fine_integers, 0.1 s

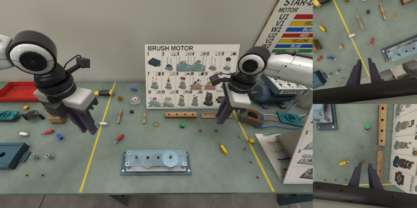R 473 -260 81, 0 0 -100, 99 -17 0, 22. L 380 219 151, 0 0 -100, -25 -97 0, 22. Base. Head 0 48. Camera 149 0 529, 67 0 -74, 0 -100 0
47277,-26007,8112,-23986,-20260,44,2162,37965,21882,15149,-31158,4014,51,2239,0,0,0,-4,8386

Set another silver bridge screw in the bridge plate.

50764,-30509,7412,-24465,-19767,-61,2162,37981,21889,15123,-31157,4012,63,2239,0,2,0,-11,8383
